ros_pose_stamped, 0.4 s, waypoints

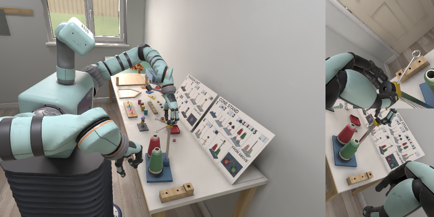R 331 -336 312, 0 0 -100, 69 72 0, 18, tips 13 18 104, 13 61 105, 5 37 62. L 467 -8 278, 1 -1 -100, -45 89 -1, 22, tips 19 -22 104, 20 -58 106, 4 -56 105. Base. Camera 377 -724 701, 7 89 -46, 100 -3 8
right_pose: {position: {x: 0.3306, y: -0.3364, z: 0.3118}, orientation: {x: -0.375, y: -0.927, z: -0.002, w: 0.002}}
right_gripper: {position: 0.0180}
right_thumb: {thumb_x: 0.0126, thumb_y: 0.0180, thumb_z: 0.1039}
right_index: {index_x: 0.0130, index_y: 0.0606, index_z: 0.1050}
right_middle: {middle_x: 0.0054, middle_y: 0.0366, middle_z: 0.0618}
left_pose: {position: {x: 0.4669, y: -0.0081, z: 0.2779}, orientation: {x: -0.231, y: 0.973, z: -0.004, w: 0.003}}
left_gripper: {position: 0.0222}
left_thumb: {thumb_x: 0.0190, thumb_y: -0.0225, thumb_z: 0.1038}
left_index: {index_x: 0.0201, index_y: -0.0585, index_z: 0.1059}
left_middle: {middle_x: 0.0041, middle_y: -0.0560, middle_z: 0.1052}
base: {forward: 0.0000, left: 0.0000, turn_left: 0.000}

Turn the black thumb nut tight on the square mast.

right_pose: {position: {x: 0.3306, y: -0.3363, z: 0.3119}, orientation: {x: -0.375, y: -0.927, z: -0.002, w: 0.002}}
right_gripper: {position: 0.0182}
right_thumb: {thumb_x: 0.0127, thumb_y: 0.0186, thumb_z: 0.1039}
right_index: {index_x: 0.0130, index_y: 0.0605, index_z: 0.1050}
right_middle: {middle_x: 0.0054, middle_y: 0.0369, middle_z: 0.0620}
left_pose: {position: {x: 0.4669, y: -0.0082, z: 0.2775}, orientation: {x: -0.231, y: 0.973, z: -0.004, w: 0.003}}
left_gripper: {position: 0.0299}
left_thumb: {thumb_x: 0.0137, thumb_y: -0.0184, thumb_z: 0.1041}
left_index: {index_x: 0.0201, index_y: -0.0605, index_z: 0.1059}
left_middle: {middle_x: 0.0051, middle_y: -0.0610, middle_z: 0.1052}
